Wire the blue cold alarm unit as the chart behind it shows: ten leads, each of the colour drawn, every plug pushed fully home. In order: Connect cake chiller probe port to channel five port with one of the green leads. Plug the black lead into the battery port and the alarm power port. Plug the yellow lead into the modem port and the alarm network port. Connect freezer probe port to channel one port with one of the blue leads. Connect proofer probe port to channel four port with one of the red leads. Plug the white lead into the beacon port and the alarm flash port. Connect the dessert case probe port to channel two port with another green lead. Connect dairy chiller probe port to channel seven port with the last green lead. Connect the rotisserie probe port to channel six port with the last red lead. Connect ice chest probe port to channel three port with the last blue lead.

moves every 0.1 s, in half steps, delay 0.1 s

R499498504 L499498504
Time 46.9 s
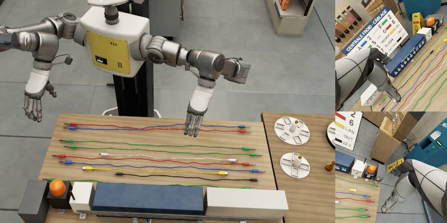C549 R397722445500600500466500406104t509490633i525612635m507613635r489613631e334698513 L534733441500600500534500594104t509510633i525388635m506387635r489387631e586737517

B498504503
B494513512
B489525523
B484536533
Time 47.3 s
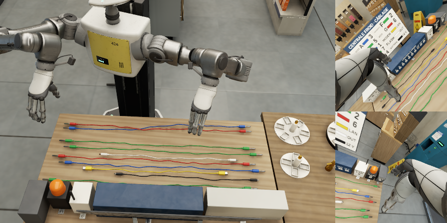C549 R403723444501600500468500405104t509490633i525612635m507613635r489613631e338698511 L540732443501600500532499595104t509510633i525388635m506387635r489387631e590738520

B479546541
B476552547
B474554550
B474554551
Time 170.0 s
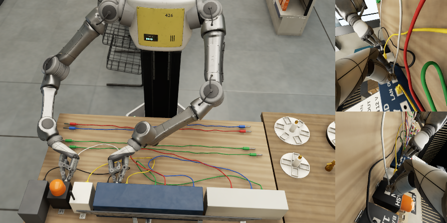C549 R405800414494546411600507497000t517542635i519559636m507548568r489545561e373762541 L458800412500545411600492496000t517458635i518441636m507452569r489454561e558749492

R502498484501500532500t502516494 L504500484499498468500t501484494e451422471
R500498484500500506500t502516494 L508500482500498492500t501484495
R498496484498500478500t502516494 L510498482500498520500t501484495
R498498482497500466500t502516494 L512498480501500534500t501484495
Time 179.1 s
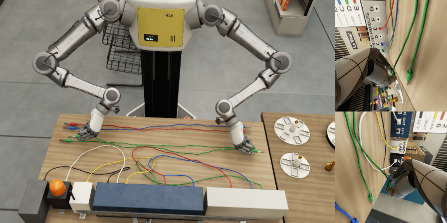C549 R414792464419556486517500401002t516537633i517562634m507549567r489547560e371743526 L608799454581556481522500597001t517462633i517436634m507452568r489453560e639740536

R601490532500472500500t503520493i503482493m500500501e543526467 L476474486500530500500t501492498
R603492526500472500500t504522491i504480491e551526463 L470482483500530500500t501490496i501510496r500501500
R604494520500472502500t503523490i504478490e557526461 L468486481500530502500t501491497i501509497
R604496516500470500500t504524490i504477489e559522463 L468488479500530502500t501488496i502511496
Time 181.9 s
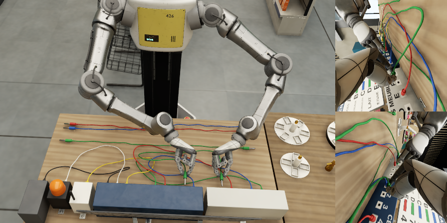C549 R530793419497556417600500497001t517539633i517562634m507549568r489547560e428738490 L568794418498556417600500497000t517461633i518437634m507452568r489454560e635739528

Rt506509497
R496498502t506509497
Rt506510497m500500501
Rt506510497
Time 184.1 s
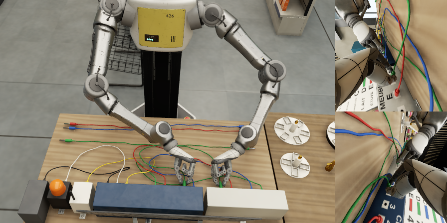C549 R529800411497556417600500497002t516538634i517563635m507549568r489547560e432743492 L567800410498556417600500497001t517461633i517436634m507452568r489453560e629745524

Rt505509497
Rt505509497 Lt501490497i501510497
R498498500t505511497i502489496 Lt501489496i502511496r500501500
R496498494t505512496i502488495 L500496496t501488496i502512496
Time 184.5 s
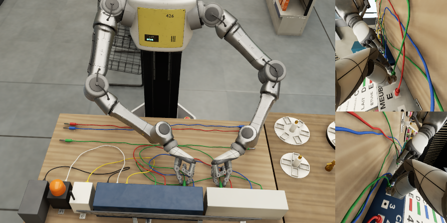C549 R529799411497556417600500497002t516538633i517563635m507549568r489547560e432743492 L567800410498556417600500497001t517462633i517437634m507452568r489453560e629745524

R496496488t505513496i502487495 L502494488t501487496i502513496
R496496486t505514496 L500496484t501487496
R496498484t505515495i502486495 L498500482t502484495i503516494
R498500482t506519494i503482493 L498500482t502481493i504520492
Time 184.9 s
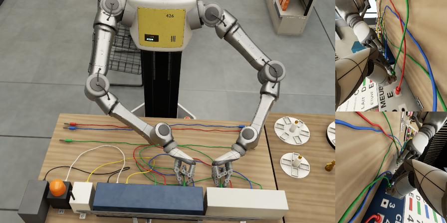C549 R529799409498556417600500497002t516538633i517562634m507549568r489547560e433743492 L567800408498556417600500497001t517461633i517437635m507452568r489454560e628745522

R498500480t506522492i504479491 L498500480t503477491i504522490
R496500478t506525490i504476489 L498500478t503474489i504525488
R495500474t507528488i505473487 L498500476t503471487i503528486
R497502474t507531486i504469484 L497502474t504470486i504529485
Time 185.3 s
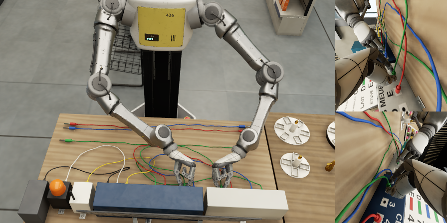C549 R529799407498556417600500497001t517539633i520562634m507549568r489547560e435743492 L567800406498556417600500497000t517461633i519438634m507452568r489454560e625746520

R496500476 L498500476t504469486
R496500478t504532485i505472485 Lt503469486i505528486
Rt504532485 L498502480498500500500t504469486
Rt504532485 Lt504469486
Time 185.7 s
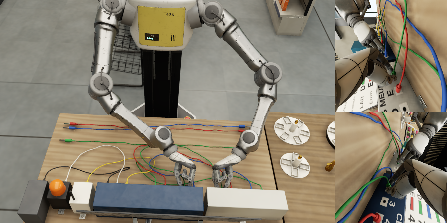C549 R529799405498556417600500497001t517538633i518560634m507549568r489547560e437743492 L567800404497556417600500497000t517461633i518438634m507452568r489454560e624746519

Rt504532486 Lt504469486
R496500482t504532486 L498502482t504469486
R496500492t504532486 L498502492t504469486
R496502500t503525490i504478490 L498502502t502476490i503522490
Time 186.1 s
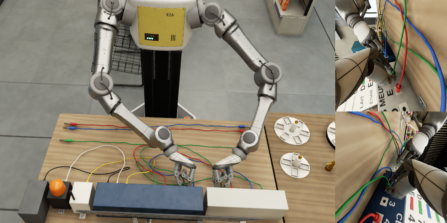C549 R529799405498556417600500497001t517538633i518561634m507549568r489547560e437743492 L567800404497556417600500497000t517461633i518438634m507452568r489454560e623746519

R496500502t501509497i501492497 L498502502t501492497i501508497
Rt500499500i501500500 Lt500501500i498500500
Ri501500500
Rt500499500 Li499500500
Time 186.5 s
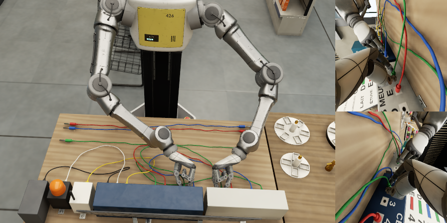C549 R529799405497556417600500497003t516536633i518563634m507549568r489547560e435743492 L567800404497555417600500497002t516463633i519436635m507452568r489454560e625746520

Ri500500499 Lt500500499i499499500
Rt500497500i500502500 Lt500502499i500497499
R496498502 Li500497499
R496496504i500502500 L498494504
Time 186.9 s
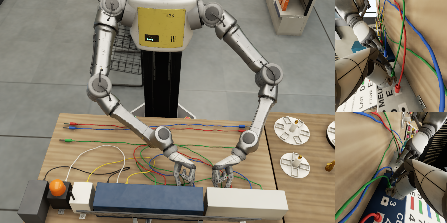C549 R529800405497556417600500497005t516535633i518564634m507549568r489547560e435743492 L567800404497555417600500497005t516464633i518435634m507452568r489454560e625746520

R498486510i499501499e500486494 L498490506t499503501i499499501m500501504r500501503
R500472520e492472490 L498484510500498500500i499499501m500501506r500501506
R503458540500508500500t500499500m500499502r500499502e486464488 L498474518500492500500i499498501m500500506r500501506
R497452560500516500500i500502501m500499505r500497506e480464488 L497468526500484500500t500501501m500502505r500501506
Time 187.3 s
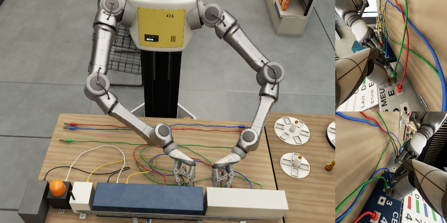C549 R529797407497556417600500497008t516533633i517566634m507549568r489547560e433740491 L567799405498555417600500498008t516467633i517432635m507453571r489455563e626745521

R465462567500524500500t500498501i500503502m499498507r500497507e464476495 L495466536500478500500m499500506r500501505
R429478563500530500500i499503502m499499504r500498507e446490505 L495466544500472500500t500501500i499499500m499500505r500501504
R409488556500532500500m500500502r500499505e438502513 L497472548500470500500
R403494548500532500500i499500500m500500502e442506515 L505480548500468500500m500500502e518440498
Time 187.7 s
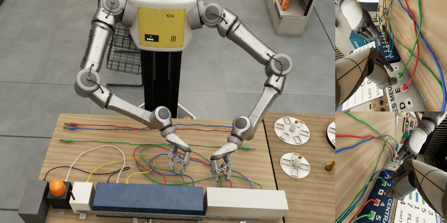C549 R518789421482556419597499478011t515531634i517570636m507547574r489544568e424735490 L568791413514555418599500517011t515469634i517430635m507453579r489456570e633735523

R403496544500534502500r500500502e446508517 L515486548500468500500e514450500
R403498542500534502500m500500502e448512521 L521490548500468500500e512466504
R401498542500534502500m500500502e448512523 L523494546500470500500e508480506
R399500540500534500500m500500502e451512525 L523496546500470500500
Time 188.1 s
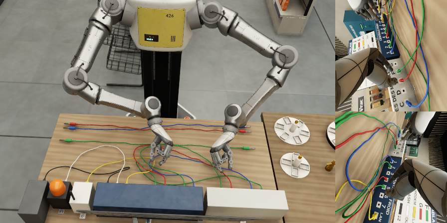C549 R497788431463556426589499455011t515531634i516570636m507547576r489543571e411736494 L572789424533556424592501540011t515469634i516429635m507454580r489456571e637724524

R399500538500534500500m500500502e450510525 L523496544500468498500
R399500536500534502500m500500502e453512527 L523498544500468498500
R397500536500534502500m500500502e453510529 L525498544500468500500
R397500536500534502500m500501502e453508531 L527500543500468500500
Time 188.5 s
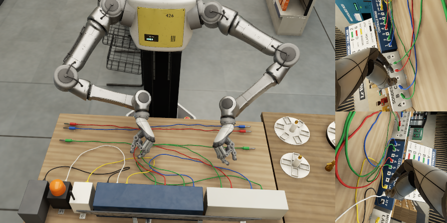C549 R477788438449556435578499437011t515531634i516570636m507546578r489544571e399738500 L578789432548556432582501558011t515469634i516429635m507454580r489456571e639722526

R397500536500532502500e457506531 L527500541500468498500
R397502536500534502500e455506533 L527500541500468498500
R397502534500534502500e457506535 L527500541500468498500
R397502534500534502500e455504537 L529500539500468498500
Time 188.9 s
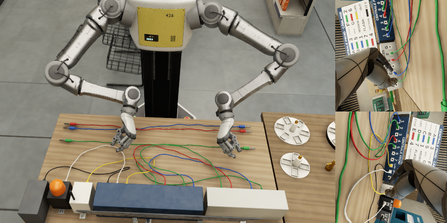C549 R452789448433556452558500419011t515531634i516570636m507547580r489544571e388739508 L586789443564556447563501577011t515469634i516429635m507454580r489456571e640724528

R397502536500534500500e455498537 L527502539500468500500
R399504536500532502500 L527504539500468500500
R397506534500532502500 L529506539500468498500
R397506534500534502500 L529508537500466498500
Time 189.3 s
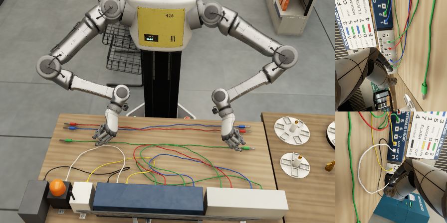C549 R429790456424556469538500407011t515531634i516570636m507547580r489544571e377739517 L593790452574556464543501590011t515469634i516429635m507454580r489456571e640727529

R397506534500534502500e461490541 L527512535500466500500
R399510532500532500500e463486539 L525518533500468500500
R407516530500532500500e469492537 L519526526500468498500
R419522528500532502500e481502528 L512532514500470498500
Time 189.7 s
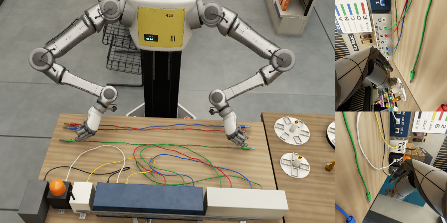C549 R407792464418557488514500401011t515531634i516570636m507547580r489544571e368737527 L599793461581556483520501598011t515469634i516429635m507454580r489456571e638732530

R444530517500524502500 L504534504500476500500
R470538511500516500500 L500530500500484500500
R488532506 L500518500500492500500
R498522504 L500510500
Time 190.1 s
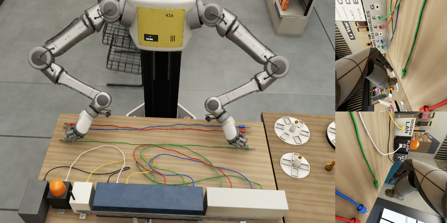C549 R396799467417556502498500400011t515531634i516570636m507547580r489544571e365739532 L600800462583556496504500600011t515469634i516429635m507454580r489456571e634740527

R502510502
hold
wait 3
R502498502
L502500502
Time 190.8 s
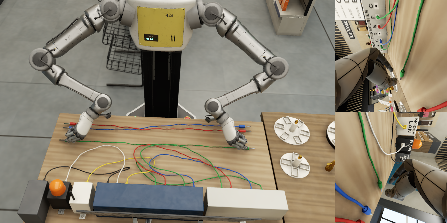C549 R396801467417556502498500400011t515531634i516570636m507547580r489544571e366741532 L600801462583556497504500600011t515469634i516429635m507454580r489456571e633741527

R502498500
hold
R500498502
hold
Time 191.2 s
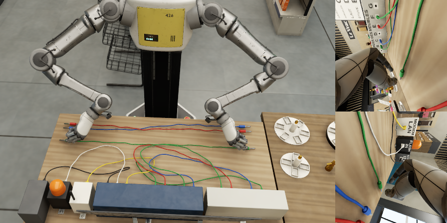C549 R396801467417556502498500400011t515531634i516570636m507547580r489544571e366741532 L601801462583556497504500600011t515469634i516429635m507454580r489456571e633741527

R500506504 L500504502e496500494
R500520504500502500500 L502518504e494504494
R500528504 L502528502
R500530502 L500532502
R500526502 L500526502
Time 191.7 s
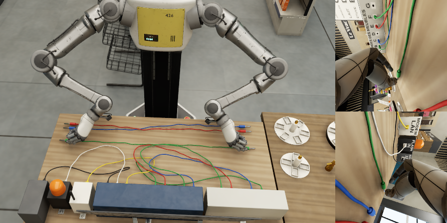C549 R396805468417556503497500400011t515531634i516570636m507547580r489544571e367743532 L601805462583556497504500600011t515469634i516429635m507454580r489456571e632742527

R500520502 L500520502
R500512502 L500512502
L500504502
Lt500495499i501504499m500499500
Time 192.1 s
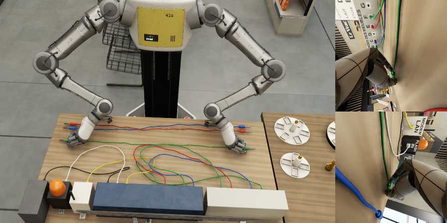C549 R396809468417556503497500400011t515531634i516570636m507547580r489544571e368746532 L601809462583556497504501600011t515469634i516430635m507454580r489456571e631745527

Rt500502500i500497500 Lt501487497i502512497m500500497r500500498
Rt501505500i501494500 Lt502477493i504521493r500500497
Lt503473490i504524491m500500496r500500497
Rt501506500i501492500 Lt502477491m500500497r500500497
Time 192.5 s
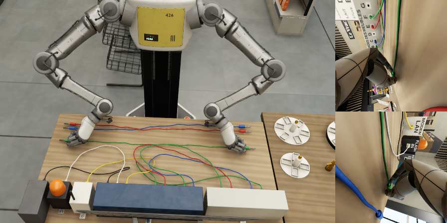C549 R396809468417556502497500400010t515532635i516569636m507547580r489544571e368746532 L601809462583556497504501600002t516463633i518438633m507453578r489456569e631745527

Rt501506500i501491499 Lt502478491i503519492m500500497r500500497
Rt501506500i501490499 Lt502477491i504519492m500500497r500500497
Rt501507500i501489499 Lt502477491i504520492m500500497r500499497
Rt501506499i501494499 Lt502477491m500500497r500499497
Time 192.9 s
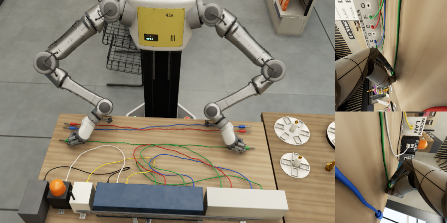C549 R396809468417556502497500400004t516536635i517564637m507547580r489544571e369746532 L601809462583556497504501600000t517462633i518438633m507453574r489456565e631745527

Rt502514496i503486495m500500499r500500499 Lt502477491m500500497r500499497
Rt503524491i505476490m500500496r500500497 Lt502477491m500500497
R500502502t504532486i506468484 L498510504t502477491m500499498r500499498
R500492502t504531486i506469485m500500496r500500497e498490496 L496504504t502476491m500499498
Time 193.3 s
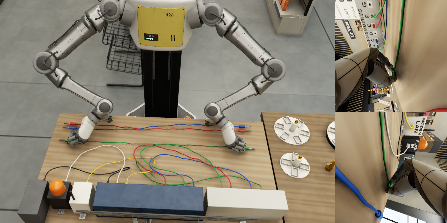C549 R396809468417556502497500400001t516537635i517562637m507547580r489544570e369746532 L601808462583555496503502600000t517462633i522439634m507453570r489455562e631745527

R500476502500498500500t503531486i506468485m500500497r500500497 L496496504t502477491m500499499r500499499
R500452502500490500500t503528489i505471488m500500497r500500497 L498482504502510502500t502477491m500499499
R504436504500482500500t502520493i503479492m500500497r500500497 L500466506502520500500t502477491
R530436501498474500500t501516495i502483494m500500497r500501497 L502454510500528500500t501481493i497518492
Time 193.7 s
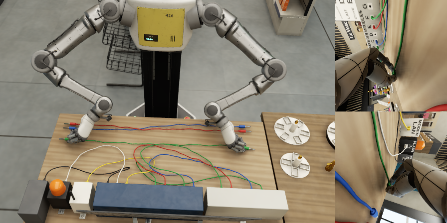C549 R396806468417556501499500400000t516538635i518562637m507547575r489544566e366742532 L601808462583556496505501600000t517461633i523438634m507452568r489454560e633743528

R556448497498466500500t502517494i504481493m500500497r500501497e496468486 L500450508500534500500t501489497i496510496
R576464490500462500500t502521493i504478492m500500497r500501497 L500456494500536500500t501487496i498512495
R584478484502464500500t503524491i504476490m500500497r500501498 L496464480500538500500t501483494i502515494e528442517
R586486484500464500500t503526490i503473488m500501498 L491472470500538500500t502480492i503518492e520448512
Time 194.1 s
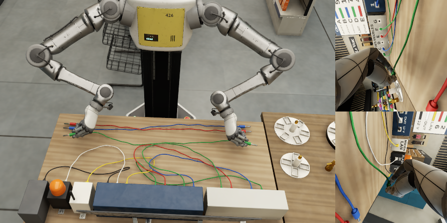C549 R407793466420556479525499403001t516538635i519562637m507547570r489545562e364735531 L601797462579555475530500595001t517462634i518438634m507451568r489454560e640732533

R586488486500462500500t503529488i504471486m500501498r499502499 L489478464500536502500t502478491i503520491e516456512
R586492486500462500500t504532487i506469485 L489482460500538502500t501477490i503521490
R584492484500462500500t504532487 L489486460500538500500t501475490i503523490
R584492482500462498500t504532487e521496472 L489490460500538500500t501476490
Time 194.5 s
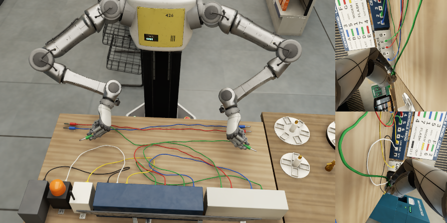C549 R424790461427556461547500412001t516538635i518561637m507548568r489546560e369736525 L598793454571556456552500585001t517462633i518438634m507451568r489454560e644722536

R582492476500462498500t504532486i506469485e521490470 L487490458500538502500t501476490
R579494472500464498500t504532486e523490470 L489490456500538502500t500476490
R579494468500462498500t504532487e525488469 L489492456498538502500t500476490i503523489
R575494464500462498500t504532487e523486472 L489492456498538502500t500476490
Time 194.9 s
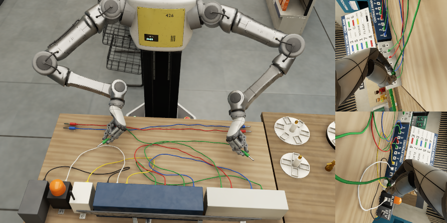C549 R444789456441556442570500429001t516538635i517561636m507549567r488547560e374735518 L595791444556556438574500567001t517461633i519438634m507451568r489454560e646717538

R571496459500462500500t504532487e521482472 L489492456500538500500t500476490
R565496449500462500500t504532487 L489492456500540500500t500476490
R561498443500462498500t505532487 L487496456500540502500t500476490
R553498441500464498500t505532486 L491498456500536500500t500476490
